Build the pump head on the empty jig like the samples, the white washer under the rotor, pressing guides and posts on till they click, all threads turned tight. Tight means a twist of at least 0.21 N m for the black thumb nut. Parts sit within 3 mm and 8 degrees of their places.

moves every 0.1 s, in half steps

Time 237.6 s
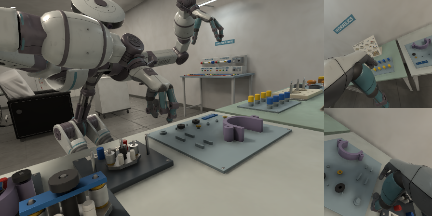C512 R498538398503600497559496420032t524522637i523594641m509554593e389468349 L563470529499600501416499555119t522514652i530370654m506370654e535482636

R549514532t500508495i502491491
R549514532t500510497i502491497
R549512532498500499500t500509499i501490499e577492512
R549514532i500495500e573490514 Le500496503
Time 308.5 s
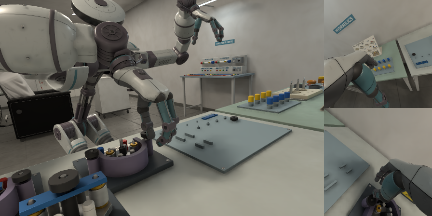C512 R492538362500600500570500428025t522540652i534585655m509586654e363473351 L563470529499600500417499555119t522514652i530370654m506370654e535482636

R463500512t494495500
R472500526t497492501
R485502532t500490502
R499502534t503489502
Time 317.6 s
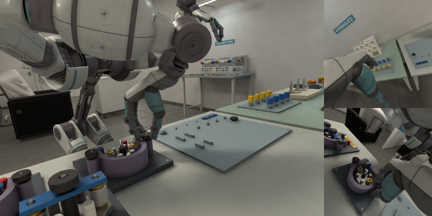C512 R487539371498600501415498553017t518539652i534576654m508577654e408459353 L563470529499600500416499555119t522514652i530370654m506370654e535482636

R500498503501518498500
hold
hold
R500498503500518500500
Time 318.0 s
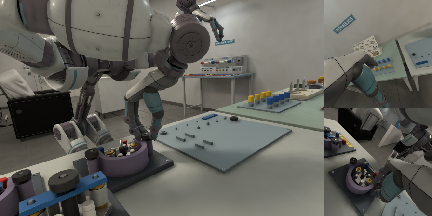C512 R487539371498600501419498559017t518539652i534576654m508577654e407460353 L563470529499600500416499555119t522514652i530370654m506370654e535482636

R500498503500540500500t509532488
R499498502501560498500e458506493
R499498502501572498500
R500498503501570498500
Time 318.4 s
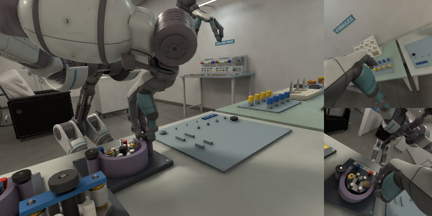C512 R486539371498600502448498585017t517539652i534575654m509577654e399461351 L563470529499600500417499555119t522514652i530370654m506370654e535482636

R500498503500560497500t512532488
R502498504500546497500e450522493
R503498503501532498500
R503498503501516498500t516532488
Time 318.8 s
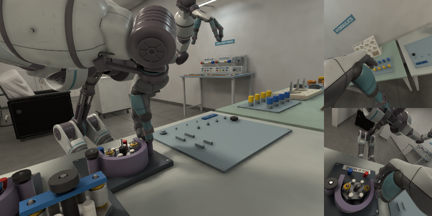C512 R486539371499600502480498598016t514539652i534574654m509578654e389465350 L563470529499600500416499555119t522514652i530370654m506370654e535482636

hold
hold
R505498504498530499500t517532488
R505498504498558499500
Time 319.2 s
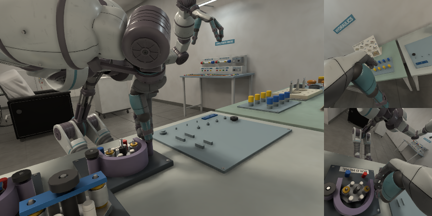C512 R486539371499600502496498600016t515539652i535574654m509578654e386466350 L563470529499600500417499555119t522514652i530370654m506370654e535482636

R503498503500562497500t518532488i496485495
R502498501501554498500
R499498502500540500500t519533487i496483494
R495498503498526499500i496481493m499491496e463526500
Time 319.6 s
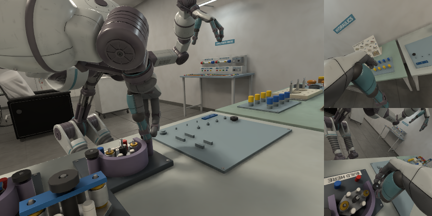C512 R487539371500600502529498596014t515539652i534577655m508571652e376468350 L563470529499600500416499555119t522514652i530370654m506370654e535482636

R495498503500514497500
hold
Rt521533487m500493497
hold
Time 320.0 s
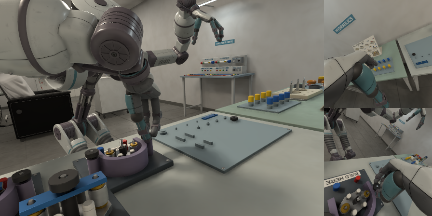C512 R487539371501600503533497594014t515540652i535577655m508571652e373471350 L563470529499600500416499555119t522514652i530370654m506370654e534482636

R495498503499506502500
R495498503499528502500
R495500503498552499500t523533486i496480492
R492500503498568499500
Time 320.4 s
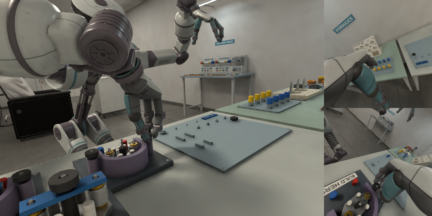C512 R488539371501600502556498583012t514541651i535577655m508569651e367472350 L563470529499600500416499555119t522514652i530370654m506370654e534482636

R490498505500574500500t511530489i496483494m500491496e422528514
R489498509500560497500e432522514
R489496509500540497500e454516510
R492496509498520499500e476510506
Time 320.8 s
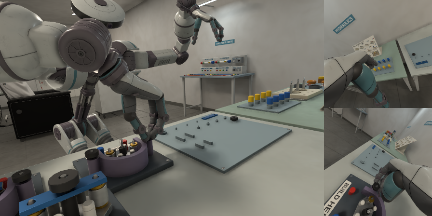C512 R487540371502600503583497556006t508545650i535577655m508567650e356476353 L563469529499600500416499555119t522514652i530370654m506370654e535482636

Re486500504
hold
R492496509497500500500
hold
hold
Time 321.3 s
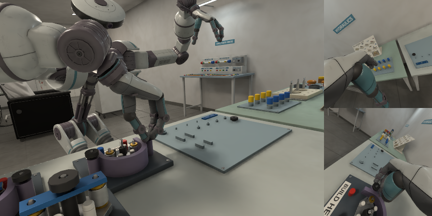C512 R487540371502600502584497554006t508545649i535577655m508567650e354476353 L563470529499600501416499555119t522514652i530370654m506370654e535482636

Rt512519494i497488496m500497498
Rt504507499i499496499m500499500
Rt500499500i500501500m500501500
hold
Rt501499500i500501500
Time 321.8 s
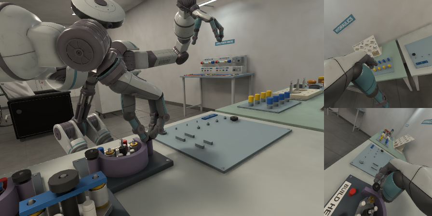C512 R487539371502600502584497554010t506543650i535579655m507569651e354476353 L563470529499600500417499555119t522514652i530370654m506370654e535482636

Rm500501500
Rt502497500i500502500m500502500
Rt506491501i499506499m501509501
Rt512487502i499509499m502515502
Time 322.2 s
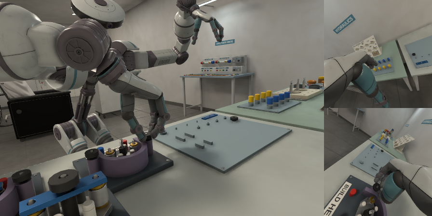C512 R487539371502600502584497554016t508540650i535581655m507572651e354476353 L563470529499600500417499555119t522514652i530370654m506370654e535482636

Rt515487503i499506500m502517503
Rt509494502i500501500m502514502
Rt504499501m500503501
R501498498t501500501m500498500
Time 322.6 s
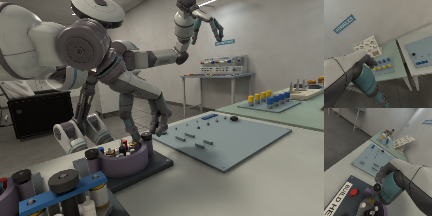C512 R486539372502600501584498555036t521531652i534586654m509589654e354476353 L563470529499600500416499555119t522514652i530370654m506370654e534482636

R504484495501498498500t501500501m499496500
R505472491501494498500
R500478497499474502500t500501500
R496494507496450505500
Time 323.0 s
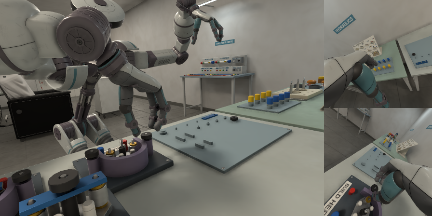C512 R487535371502600501576498566035t522531653i534585654m509586654e356475353 L563470529499600500416499555119t522514652i530370654m506370654e535482636

R498502506496426505500
R500502500497410503500e591482484
R503500500499402502500
R503500500499400502500e607482490
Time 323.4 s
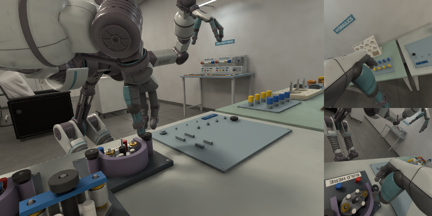C512 R486535371501600500518500598034t522531653i534585654m509586654e373472350 L563470529499600501416499555119t522514652i530370654m506370654e535482636

R502502501499400502500
R502502501497400503500e603480500
R502502501497400503500
R502500501497402503500
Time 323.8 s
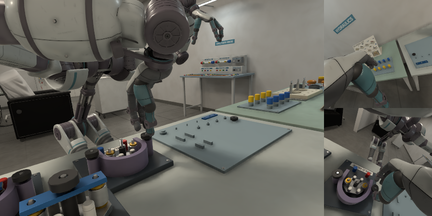C512 R487535372502600501447500585034t522531653i534585654m509586654e393469349 L563470529499600501416499555119t522514652i530370654m506370654e535482636

R500506500497410503500e573488508
R502512501497422503500e557478510
R500516500497444503500e543470511
R500518500497466503500e526484507
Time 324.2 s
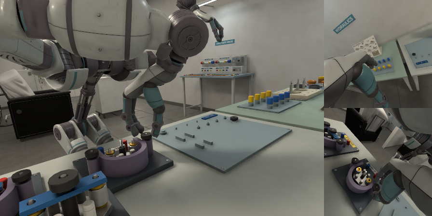C512 R487537372501600501413500548034t522531653i534585654m509586654e405465351 L563470529499600500416499555119t522514652i530370654m506370654e535482636

R500512500499482502500e513494503
R499510502499492502500
hold
hold
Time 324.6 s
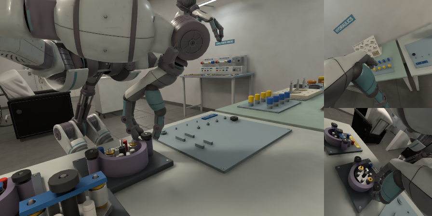C512 R487539372500600500410500543034t522531653i534585654m509586654e407464352 L563470529499600500416499555119t522514652i530370654m506370654e535482636

R498500499
hold
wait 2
R501502498502500501500
R501504498502500504500
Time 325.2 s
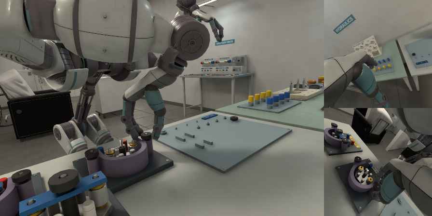C512 R487539372500600501410499544034t522531653i534585654m509586654e407464352 L563470529499600500416499555119t522514652i530370654m506370654e535482636

R501502498
hold
R500500500
hold
Rt500501500
Rt500504500i499496500m500496500
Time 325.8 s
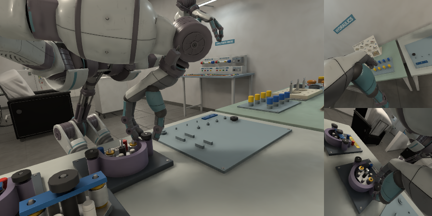C512 R487539371498600501410498543034t522531653i534585654m509586654e408465352 L563470529499600500416499555119t522514652i530370654m506370654e535482636

hold
Rt500504500
Rt500503500i500496500m500496500
Rt499503500m500496500
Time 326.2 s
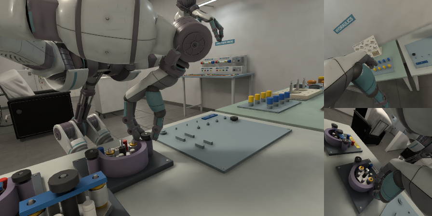C512 R487539371498600501410498543025t522536653i533581654m509581654e408465352 L563470529499600500416499555119t522514652i530370654m506370654e535482636

Rt499503500i500496500
Rt500499500i500496500m500499500
Rt500506498i500498499m500498499
Rt502519495i499493498m500492497
Rt502525492i498491497m500489496
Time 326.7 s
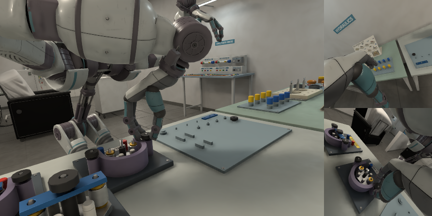C512 R487539371498600501410498543019t522538653i534578654m509578654e408465352 L563470529499600500416499555119t522514652i530370654m506370654e535482636

Rt502523493
R499500502500502500500t502523492i498490497m499489496
R499500502500522500500
R498500499500544500500t503525491i499489496m499489495
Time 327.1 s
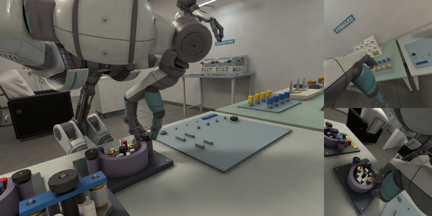C512 R487539371498600501415498553018t520539652i533577654m508578654e407465352 L563470529499600500417499555119t522514652i530370654m506370654e535482636

R497500500501566498500t504528490i498487496m500488495e461508493
R499498502501580498500t507531488i498486495m500485493
R500498503501578498500t510531488
R500498503501570498500t514531489i497488496m499483493e441508494
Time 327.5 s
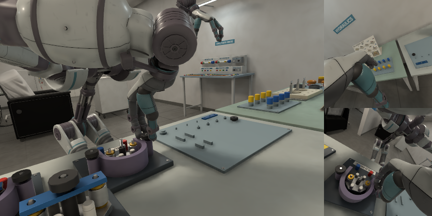C512 R487539371499600501455498589017t513540652i535576653m509579654e398467350 L563470529499600500417499555119t522514652i530370654m506370654e535482636

R502498501501552498500
R499498502501534498500t516531488i497487495
R497498500501518498500t517531488m499487494
hold
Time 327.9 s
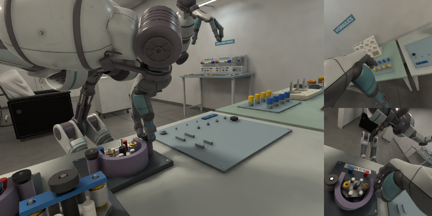C512 R487539371499600502474498597016t513540652i535576654m509576653e391468349 L563470529499600500416499555119t522514652i530370654m506370654e535482636

Rt519531488i496486495
hold
Rt516524492i497489496m499490496
Rt505508498i499496499m500497499
Rt499500500i501500500m501500500
Rt500499500i500501500m500501500
hold
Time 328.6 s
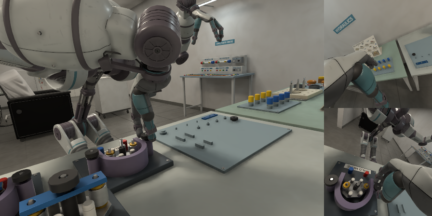C512 R487539371499600502475498597020t511538652i536577654m509578654e390468349 L563470529499600500416499555119t522514652i530370654m506370654e535482636

Rt502500500i499502500m500501500
Rt502498500i500503500m500503500
Rt502497500i500505500m500505500
Rt501497500
Rt502497500i500502500m500502500
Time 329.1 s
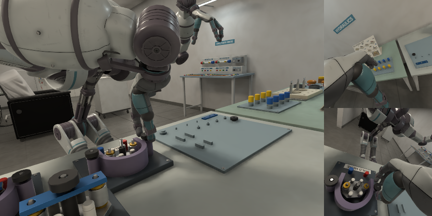C512 R486539371500600502475498597027t513535652i535582654m509582654e390468349 L563470529499600500416499555119t522514652i530370654m506370654e535482636

Rt504498500i499500500
Rt506499501
Rt506499501i499500501m500500501
hold
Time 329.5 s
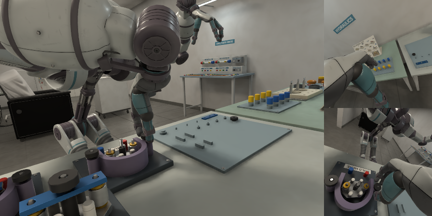C512 R487539371500600502475498597030t519533653i534583654m509583654e390468349 L563470529499600500416499555119t522514652i530370654m506370654e535482636

hold
Rt501501500i499498500m500499500
Rt501504501i499495500m500495500
Ri500494500
